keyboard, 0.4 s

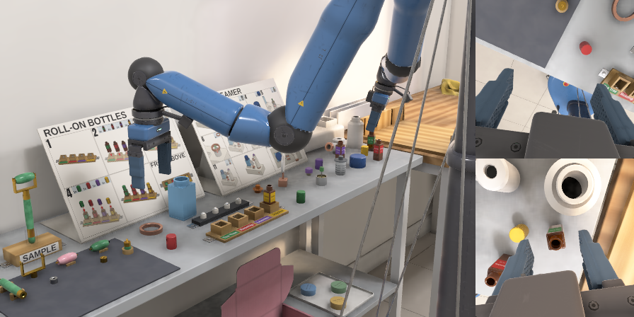R 456 590 2165, -23 97 8, 34 0 94, 56. L -196 474 1345, 0 100 0, 45 0 90, 94. Base. Camera 681, 0 31 95, 100 1 0

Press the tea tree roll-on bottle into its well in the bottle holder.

R> f4
